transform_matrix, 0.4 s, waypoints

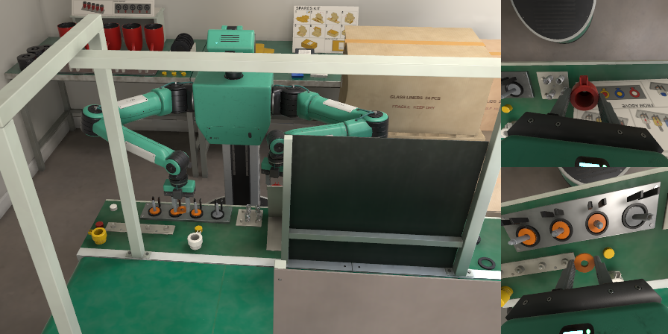R 529 -153 89, 1 -1 -100, 0 100 -1, 37. L 431 203 133, 0 0 -100, 19 98 0, 52. Base. Camera 1988 273 1293, -82 -9 -56, -10 100 -2
right matrix: -1.000 -0.002 0.011 0.529 -0.002 1.000 -0.007 -0.153 -0.011 -0.007 -1.000 0.089; gripper: 0.037
left matrix: -0.982 0.187 0.004 0.431 0.187 0.982 0.000 0.203 -0.004 0.000 -1.000 0.133; gripper: 0.052
base: 0.000 0.000 0.000

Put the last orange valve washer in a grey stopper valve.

right matrix: -1.000 -0.003 0.007 0.467 -0.003 1.000 -0.004 -0.027 -0.007 -0.004 -1.000 0.094; gripper: 0.027
left matrix: -0.982 0.186 0.004 0.431 0.186 0.982 -0.001 0.204 -0.004 0.000 -1.000 0.132; gripper: 0.042
base: 0.000 0.000 -0.001
